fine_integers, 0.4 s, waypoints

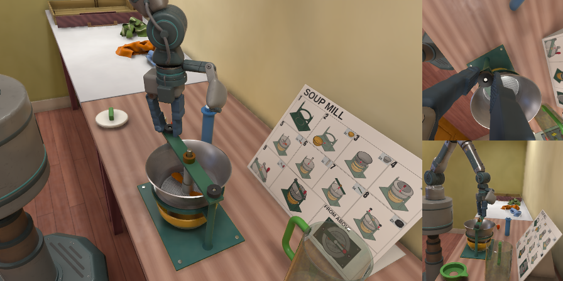R 333 -427 972, 3 -6 -100, 37 -93 7, 27. Camera -125 -855 1413, 66 45 -60, 61 -79 8
33257,-42717,97208,30240,5759,297,2674

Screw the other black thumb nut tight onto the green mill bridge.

32638,-42778,97263,30773,-1347,-10,11
